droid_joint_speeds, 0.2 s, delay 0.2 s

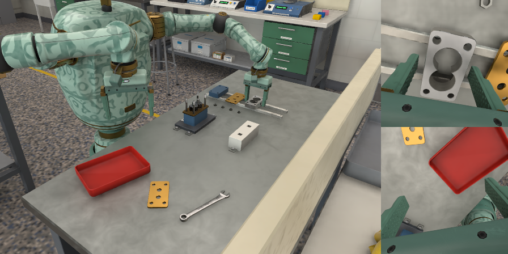R joints 125 52 -103 111 -109 111 -117, 454 -241 214, 1 0 -100, -67 -75 0, 110. L joints 100 59 -106 84 119 -89 -36, 528 398 31, 0 -1 -100, -100 -4 0, 72. Torso joints 290. Base. Camera 1075 -732 629, -54 67 -51, 78 63 0

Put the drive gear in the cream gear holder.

[-0.01, 0.00, 0.00, 0.00, 0.00, -0.01, 0.00, 0.00, 0.51, 0.05, -0.11, 0.22, 0.39, -0.45, 0.31, 0.35, 0.002, 0.000, 0.000, 0.00]
